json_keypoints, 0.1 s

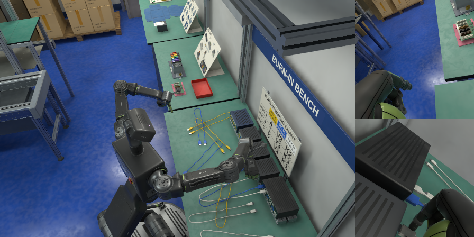R 561 -320 80, 5 -4 -100, -43 -90 2, 3, tips 15 33 124, 16 59 126, 6 45 63, -10 42 56, -22 42 51. L 428 401 201, 17 1 -99, 0 -100 -1, 72, tips 15 12 123, 15 -106 124, 6 -43 75, -10 -40 66, -21 -39 59. Base. Camera -217 -885 1498, 35 62 -70, 83 -55 -8
{"right": {"points": [555.1, -315.3, 199.8, 565.9, -309.7, 79.9, 555.8, -330.9, 80.3], "thumb": [15.1, 33.4, 124.1], "index": [15.6, 58.9, 125.8], "middle": [6.4, 44.8, 63.1], "ring": [-10.1, 42.2, 55.9], "little": [-22.1, 42.2, 50.7]}, "left": {"points": [408.0, 400.6, 319.8, 428.3, 355.5, 201.2, 428.1, 447.3, 201.8], "thumb": [15.2, 12.3, 123.0], "index": [15.5, -105.5, 123.8], "middle": [5.7, -43.5, 74.7], "ring": [-10.0, -40.2, 66.2], "little": [-21.0, -38.7, 59.2]}, "base": [0.0, 0.0, 0.000]}

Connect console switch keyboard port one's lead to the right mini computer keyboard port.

{"right": {"points": [558.9, -316.7, 199.8, 569.2, -312.8, 79.9, 560.6, -330.8, 80.2], "thumb": [16.7, 48.9, 119.4], "index": [17.9, 43.9, 120.2], "middle": [6.3, 44.2, 63.2], "ring": [-10.2, 42.4, 55.8], "little": [-21.6, 41.8, 51.0]}, "left": {"points": [408.0, 400.4, 319.9, 428.2, 355.3, 201.3, 428.0, 447.2, 201.9], "thumb": [15.0, 12.0, 123.1], "index": [15.4, -105.6, 124.0], "middle": [5.7, -43.5, 74.6], "ring": [-10.1, -40.4, 65.9], "little": [-20.7, -38.7, 59.2]}, "base": [0.1, -0.1, 0.000]}
